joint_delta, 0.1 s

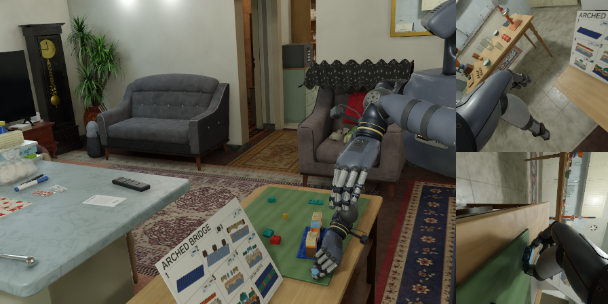R joints 6 37 -56 106 -21 -31 -1, 456 -109 20, 68 -21 -71, 33 94 4, 16, tips 13 23 125, 16 63 125, 7 44 67, -10 40 59, -21 39 54. L joints 95 41 -81 118 61 -105 95, 532 162 395, 0 0 -100, -91 -42 0, 96, tips 15 12 123, 21 -106 124, 4 -106 125, -13 -107 122, -28 -104 102. Torso joints 729. Base. Camera 1082 935 792, -31 -90 -29, -94 35 -6

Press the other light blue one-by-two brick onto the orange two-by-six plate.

R533517477511573481492485t504521495i502484494m500500498r500501498l500501498 L500500500499500500500500 B500500500
